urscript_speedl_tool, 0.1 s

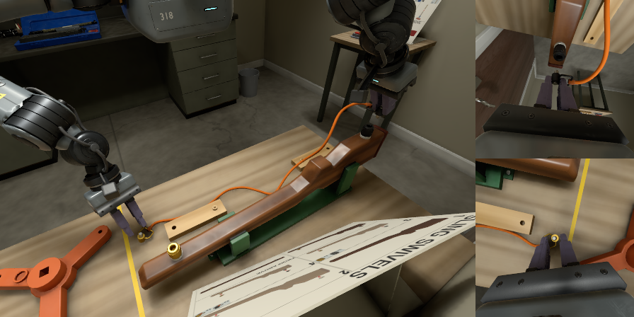R -270 471 280, 25 92 -31, -63 -8 -78, 23. L 330 284 470, 43 87 25, -50 0 87, 15. Camera 528, -3 68 73, 100 5 0

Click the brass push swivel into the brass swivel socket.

speedl(in_tool([-0.002, -0.004, -0.016, 0.14, 0.10, -0.86]), a=5) # right
rq_move(191) # right
speedl(in_tool([0.000, 0.000, 0.000, 0.00, 0.00, 0.00]), a=5) # left
rq_move(255) # left
